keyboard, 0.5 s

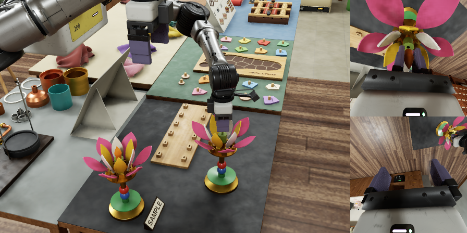R -65 325 753, 0 100 0, 31 0 95, 94. L 118 727 1034, 2 100 -2, -5 -1 -100, 21. Base. Camera 975, -3 55 83, 100 5 0

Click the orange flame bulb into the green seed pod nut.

L> d1 f11 x8
